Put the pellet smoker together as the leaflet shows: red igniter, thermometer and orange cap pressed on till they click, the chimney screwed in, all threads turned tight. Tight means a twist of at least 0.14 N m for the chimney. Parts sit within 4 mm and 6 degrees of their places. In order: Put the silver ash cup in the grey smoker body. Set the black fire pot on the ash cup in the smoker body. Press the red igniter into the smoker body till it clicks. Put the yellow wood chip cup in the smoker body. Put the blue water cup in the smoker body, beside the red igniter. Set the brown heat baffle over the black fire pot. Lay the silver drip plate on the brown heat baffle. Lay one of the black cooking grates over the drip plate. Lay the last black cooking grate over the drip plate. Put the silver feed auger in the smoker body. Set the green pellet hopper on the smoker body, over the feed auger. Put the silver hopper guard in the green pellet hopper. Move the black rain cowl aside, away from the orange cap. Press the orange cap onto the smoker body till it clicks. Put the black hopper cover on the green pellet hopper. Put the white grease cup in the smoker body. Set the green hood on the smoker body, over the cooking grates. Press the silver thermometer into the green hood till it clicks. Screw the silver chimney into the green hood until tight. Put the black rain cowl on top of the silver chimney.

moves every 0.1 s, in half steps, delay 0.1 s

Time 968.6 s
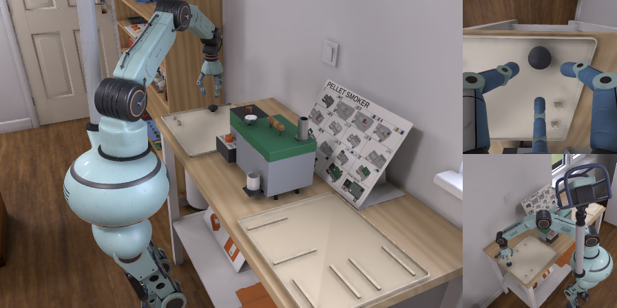C530 R479670690500600499600500493062t500461647i534520646m466519646e451569616

hold
R502498498500500502500
R500500500
R500500500500500500500
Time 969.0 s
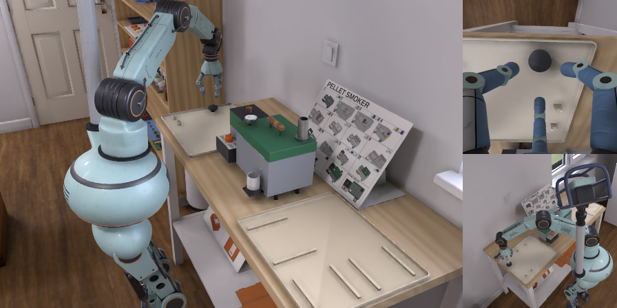C530 R479670690499600500600500493062t500461647i534520646m466519646e451570616

R500506500
R500538500
R502574502502500498500
R502584502
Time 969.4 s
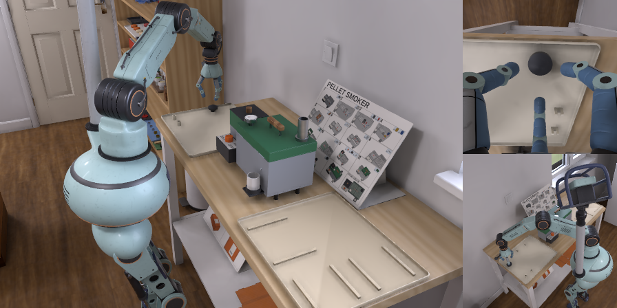C530 R479675690500600500600500493062t500461647i534520646m466519646e451572617

R500568500
R500540498
R500512500
hold
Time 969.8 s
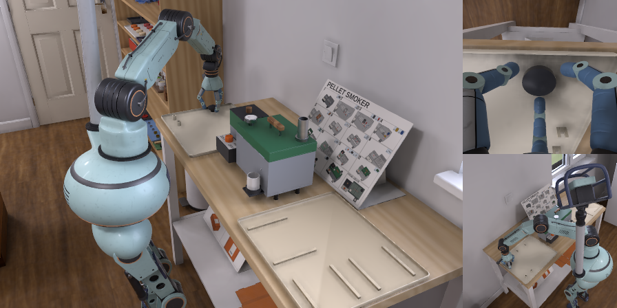C530 R479688690501600500600499493062t500461647i534520646m466519646e452579620

hold
Rt500505500i496497500m504498500
hold
Rt500505500
Rt500505500i496498500m504498500
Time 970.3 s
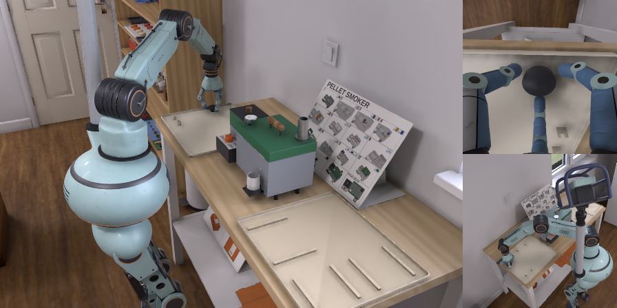C530 R479687690501600501600499493054t500465647i531518646m469518646e452579620

Rt500505500i496498500m504498500
Rt500505500i496498500
Rt500505500i496498500m504498500
Rt500506500i496498500m504498500
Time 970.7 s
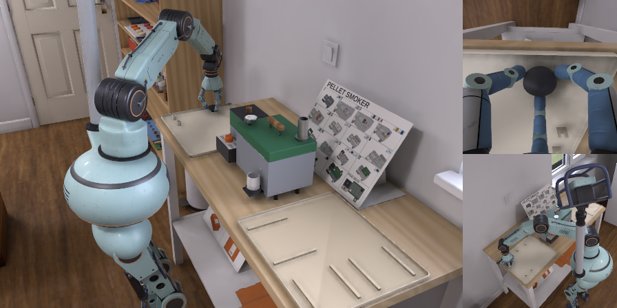C530 R479687690501600501600499493044t500471647i526515646m473516646e452579620

Rt500500499i496498500m501499500
Rt500504499i496498499m504498499
Rt500509496i490494496m510494496
Rt500514495i485491493m516490493
R500498500t500514495i484490493m517490493
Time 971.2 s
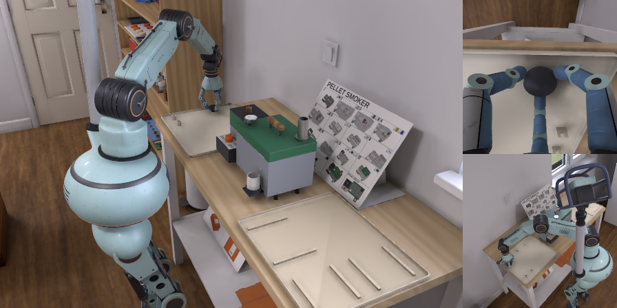C530 R479687690501600501600499493042t500472647i525515647m474515646e452579620

R500480500
R500460498
R506436487
R513424469m515490493
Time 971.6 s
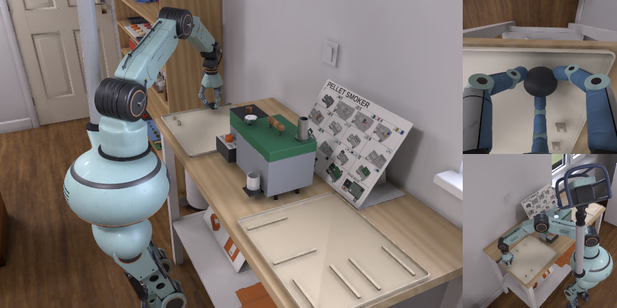C530 R479683690501600501600499493040t500473646i524514646m475515646e452576619

R525422445
R536430423
R546444407
R549454401
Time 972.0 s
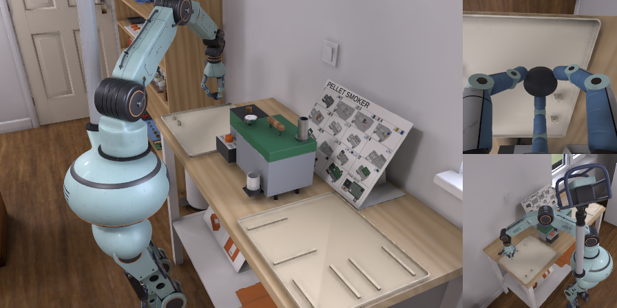C530 R484667679501600501600499493040t500473646i524514646m475515646e453561609

R548460399
R550462397498502500500
R550464397
R550464397
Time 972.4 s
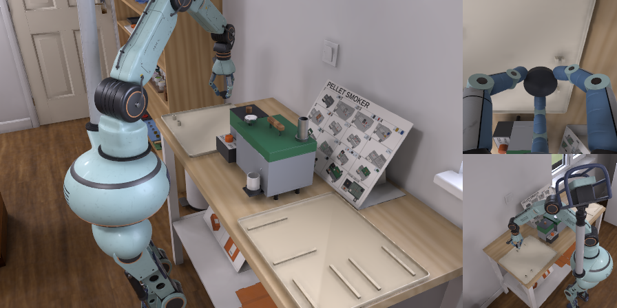C530 R494658658501600501600499493040t500473646i524514646m475515646e455548594

R550462397
R548462399
R550464399496502501500
R550464399
